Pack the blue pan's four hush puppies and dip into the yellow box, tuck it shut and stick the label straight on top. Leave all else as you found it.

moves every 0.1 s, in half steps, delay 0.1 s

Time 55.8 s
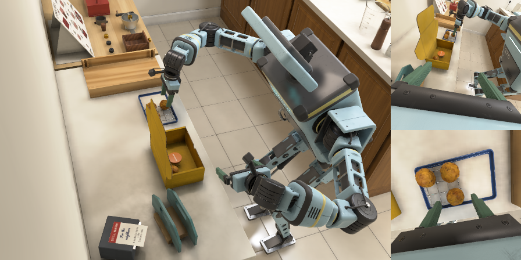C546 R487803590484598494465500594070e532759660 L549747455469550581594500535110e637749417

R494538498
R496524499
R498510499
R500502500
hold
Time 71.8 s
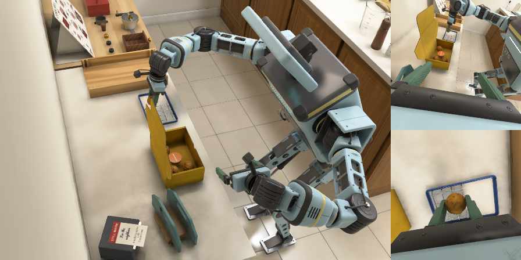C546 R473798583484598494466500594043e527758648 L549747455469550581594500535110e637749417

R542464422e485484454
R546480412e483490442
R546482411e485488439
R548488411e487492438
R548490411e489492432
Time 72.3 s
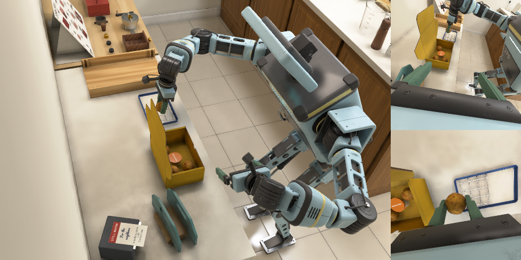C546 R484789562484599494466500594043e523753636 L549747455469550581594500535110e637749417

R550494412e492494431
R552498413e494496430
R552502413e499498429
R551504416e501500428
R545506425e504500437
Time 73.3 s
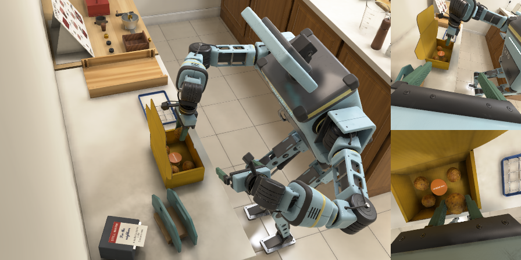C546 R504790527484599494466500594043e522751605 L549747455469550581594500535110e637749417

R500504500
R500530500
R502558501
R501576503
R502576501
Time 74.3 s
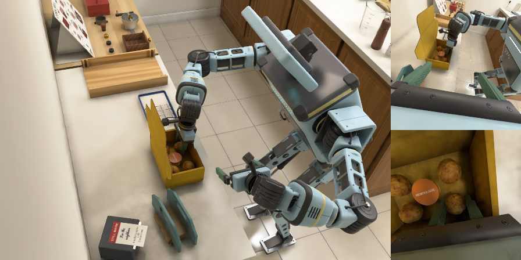C546 R504812528484599494466500594043e522762607 L549747455469550581594500535110e637749417

R500500500
hold
R500494500
R502468501
R502438501
R503412503
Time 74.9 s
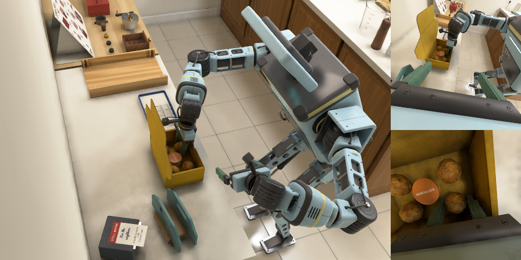C546 R504809528484599494466500594051e522761607 L549747455469550581594500535110e637749417

R502400507500498500479e498446506
R495406519497488501500
R488424532495474502500 L499504504500500500460
R482440542495460502500 L494526517500500500460
R478452547492454504500 L488554532501500498460
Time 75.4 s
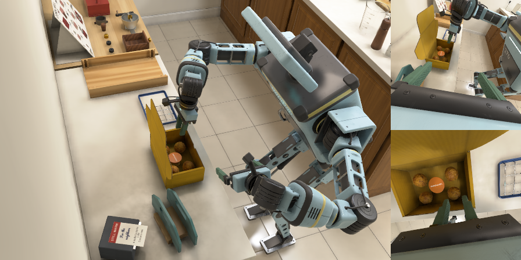C546 R504786532484598490457502590030e521750611 L549747455469550581594500535103e637749417

R477454549492450504500 L481578544500500500460
R476456553492450504500 L475590550500500500460e496524500
R475458550492450504500 L460592549500500500470e475520504
R475462544490448503500 L442582540
R472466534490448503500 L416562518
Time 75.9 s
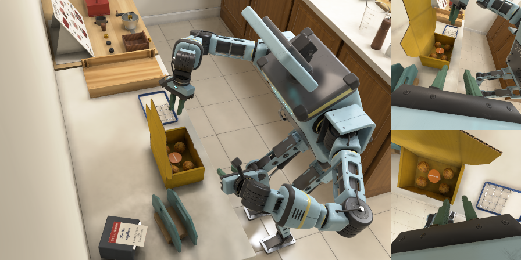C546 R498773545488596477421505562030e521748628 L543767466470550581594500535031e635755417

R467470526492450505500 L397536496498500499500
R460474515492450505500e501492503 L388514479e390502538
R453476506492450504500e499488487 L388502473500500500500e388492548
R449478494492450504500 L399496473e399490554
R447486482492452504500 L415496475e406486557
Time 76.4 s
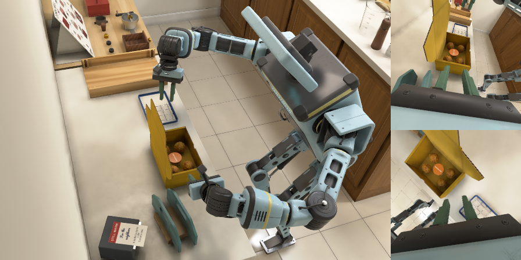C546 R488765551498594465402505518030e522747631 L517776465470550581594500534030e610758425

R445488475492454505500 L433494479
R445492471492456505500 L450496486
R451494471494460504500 L467496490
R459496474496466505500
R471498481497476503500 L497498497
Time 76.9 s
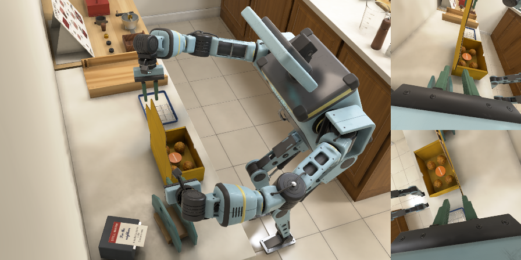C546 R474762545512591460403502476030e522742613 L500776461471550581594500534030e590755439

R486500491
hold
R497500501
hold
hold
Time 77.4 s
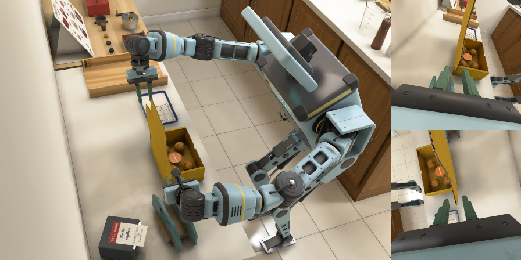C546 R470761543515590460406501466030e523739603 L500776461470550581594500534030e590755440

hold
R507524486 L495510526
R514548473 L488522549
R514560469500498500500 L485526556
R512550473500498500470 L487520546500500500470
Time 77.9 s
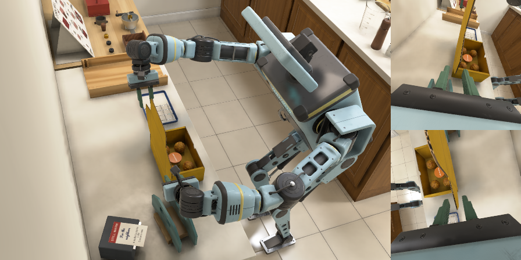C546 R472766540515591460406500466030e523743604 L499778466470550581594500535030e590757439

R509530482 L493512529
hold
R500500500
R502500501500502500500 L501500498500498500500
R504500501500512500500 L504500501500488500500e529498474
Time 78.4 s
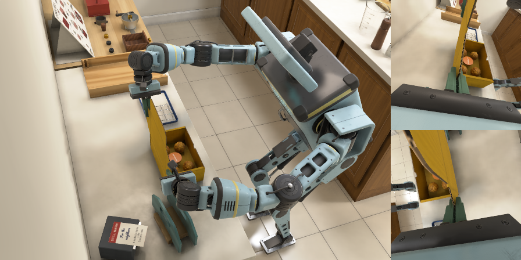C546 R473773536515591461406500465002e522747604 L497781473470550581594500535002e590759440

R507500503500524500500 L507500503500476500500
R510500502500532500500e495508547 L511500504500468500500
R512500502498536499500 L512500507500464500500
R512500502498538499500 L512500507500462500500
R513498500499538497500 L512500509500462500500
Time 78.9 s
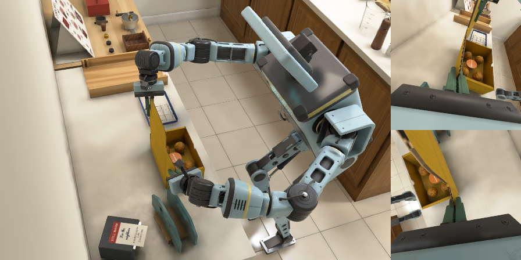C546 R475773537506591459401499483002e521749613 L499781473455550574586500552002e602759430

R513498499499538497500 L512500509500462500500
R513498499501538498500 L511500511498462499500e535458481
R511498498500538500500 L508502512498464499500e528448487
R512498496500536500500 L508502514498466499500e517434496
R510498495501532498500e500498504 L507502511499470497500e507430503
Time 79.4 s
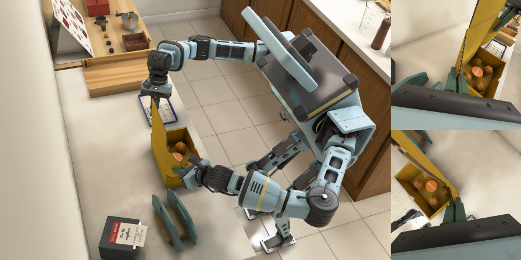C546 R478773537490591459402499522002e521751621 L502781476430550551559500581002e614751423

R508498495501526498500e499496502 L507502511499474497500e499448504
R508500495500524500500 L504502512499476497500
R508498495500526500500 L503504514499476497500
R509498493500530500500 L503504516499472497500e487532500
R510498491500534500500 L501502515498466499500
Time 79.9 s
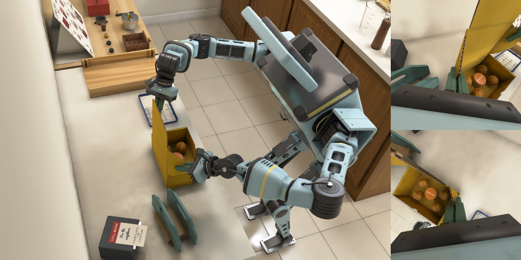C546 R480773536480591463412500547002e521750622 L504781478419550531536500593002e615741424

R511498487500536500500 L500502517500464500500
R511498487501536498500e501486481 L497502518501464498500
R511498487498536499500e501484481 L497502518500464500500
R512498485498536499500 L497502520500464500500
R513500483500536500500 L497502520500464500500
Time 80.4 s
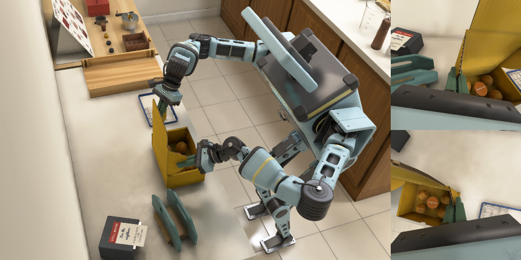C546 R482773535469591471431500572002e521748620 L504781481413550504505500600002e607748427

R511500483498536499500 L496502522499464497500
R509500482499534497500 L494502521501466498500
R511500483497530501500 L494504521499472502500
R516502485495524509500 L499506521496478509500
R523506489492516516500 L506510519494486517500
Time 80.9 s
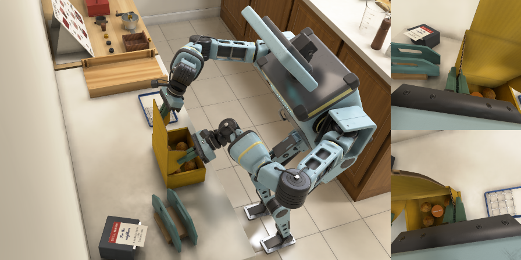C546 R484774532459590485464500593002e521746613 L504781484418549470466500594002e592748437

R529510496489504524500 L510514519491496524500e484520513
R532514499487496529500e497512535 L515518518486504531500e494526504
R533518502487494534500e499512536 L515522516486506533500e497534503
R532520501488492532500e499516532 L513522516486508531500e499534504
R528522500489490530500 L512524513485510529500e499530504
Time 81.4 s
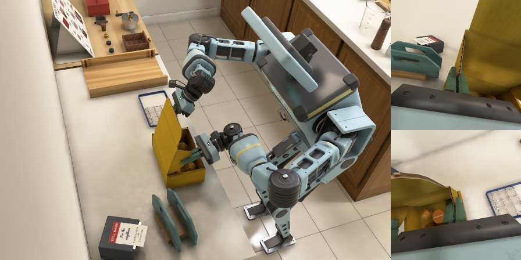C546 R489776534439577482473501596002e521749619 L507783486413527460458498591003e589755441

R526522499490488526500 L510522512485510524500e502532501
R523522500493488523500 L508520512484510520500e502526501
R518520496496488516514 L507518511486510514500e502518501
R513512494498490506500 Le500504500
hold
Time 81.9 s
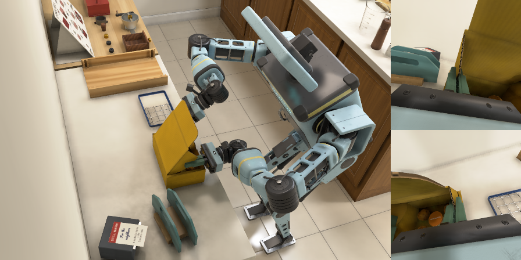C546 R495781536420554474468500595004e521754625 L511788487407496463463498593003e589763441

hold
R509496504501498496533
R530478516
R533462532503490497500
R505462549510472495500
